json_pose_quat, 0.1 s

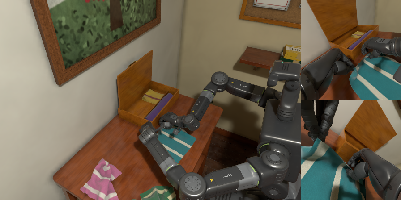R 616 12 24, 40 -10 -91, 88 -23 42, 13, tips 15 33 124, 21 61 125, 4 61 125, -13 62 122, -28 64 109. L 614 137 75, -14 -45 -88, -80 58 -17, 0, tips 10 -43 125, 19 -47 124, 3 -50 128, -12 -47 122, -28 -49 109. Camera 237 894 982, 37 -69 -62, -88 -47 0
{"right": {"position": [0.616, 0.012, 0.024], "rotation": [0.168, 0.772, 0.599, 0.131], "gripper": 0.013, "thumb": [0.015, 0.033, 0.124], "index": [0.021, 0.061, 0.125], "middle": [0.004, 0.061, 0.125], "ring": [-0.013, 0.062, 0.122], "little": [-0.028, 0.064, 0.109]}, "left": {"position": [0.614, 0.137, 0.075], "rotation": [0.164, 0.424, -0.873, 0.177], "gripper": 0.000, "thumb": [0.010, -0.043, 0.125], "index": [0.019, -0.047, 0.124], "middle": [0.003, -0.050, 0.128], "ring": [-0.012, -0.047, 0.122], "little": [-0.028, -0.049, 0.109]}}

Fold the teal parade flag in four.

{"right": {"position": [0.614, 0.003, 0.023], "rotation": [0.170, 0.778, 0.591, 0.129], "gripper": 0.014}, "left": {"rotation": [0.165, 0.424, -0.873, 0.177], "thumb": [0.018, -0.068, 0.115], "index": [0.020, -0.035, 0.119], "middle": [0.005, -0.041, 0.122], "little": [-0.027, -0.049, 0.109]}}
